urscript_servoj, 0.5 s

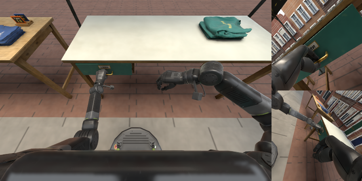R joints 42 62 -40 130 81 -57 -12, 379 -144 861, 7 16 -98, 41 90 18, 3, tips 15 38 125, 21 56 125, 4 56 126, -13 57 122, -27 59 109. L joints 18 3 4 76 32 -10 -31, 634 256 674, 67 1 -74, -74 1 -67, 0, tips 16 -38 124, 21 -49 125, 5 -50 122, -12 -51 121, -28 -51 109. Torso joints 223. Base. Head 0 54. Camera 117 -1 1292, 50 0 -87, 0 -100 0
servoj([0.7322, 1.0785, -0.7049, 2.2625, 1.4059, -0.9952, -0.2123]) # right
rq_move(246) # right
set_thumb([0.015, 0.038, 0.125]) # right
set_index([0.021, 0.056, 0.125]) # right
set_middle([0.004, 0.056, 0.126]) # right
set_ring([-0.013, 0.057, 0.122]) # right
set_little([-0.027, 0.059, 0.109]) # right
servoj([0.3092, 0.0577, 0.0766, 1.3274, 0.5555, -0.1759, -0.5415]) # left
rq_move(255) # left
set_thumb([0.016, -0.038, 0.124]) # left
set_index([0.021, -0.049, 0.125]) # left
set_middle([0.005, -0.050, 0.122]) # left
set_ring([-0.012, -0.051, 0.121]) # left
set_little([-0.028, -0.051, 0.109]) # left
set_torso([0.223])
set_base([0.000, 0.000, 0.0000])
set_head([0.0010, 0.9418])

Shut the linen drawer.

rq_move(247) # right
set_index([0.021, 0.056, 0.126]) # right
servoj([0.3278, 0.0620, 0.0740, 1.3034, 0.5660, -0.1710, -0.5326]) # left
set_thumb([0.018, -0.067, 0.110]) # left
set_index([0.020, -0.042, 0.122]) # left
set_middle([0.005, -0.048, 0.122]) # left
set_ring([-0.012, -0.049, 0.120]) # left
set_little([-0.028, -0.047, 0.108]) # left
set_base([0.000, 0.000, 0.0003])
set_head([-0.0008, 0.9413])
